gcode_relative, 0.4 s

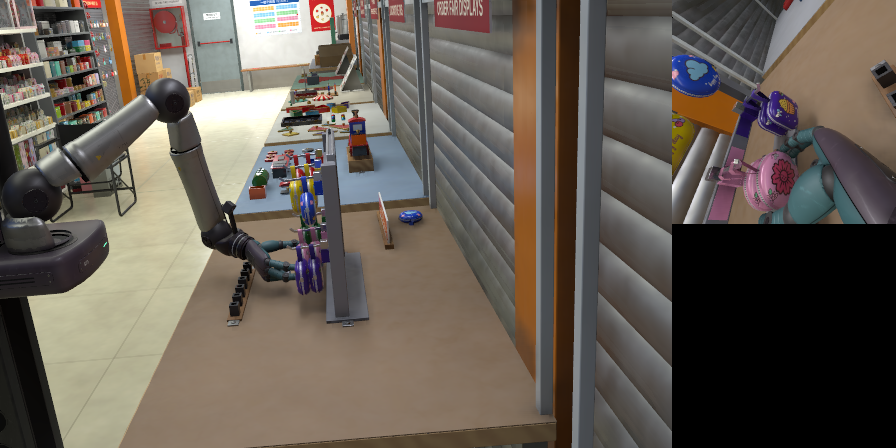R 596 118 80, 99 5 -9, 2 -94 -33, 80, tips 15 -1 124, 24 93 126, 6 94 126, -10 41 65, -22 39 59. Base. Camera 705 -1354 617, -1 95 -30, 100 -1 -9

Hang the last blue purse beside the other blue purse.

G91 G1 X-40.2 Y13.9 Z17.1 A0.0 B0.0 C0.0 S83.6
M100 (thumb) -0.1 -2.1 0.0
M100 (index) 0.0 3.0 0.0
M100 (middle) 0.1 1.3 0.1
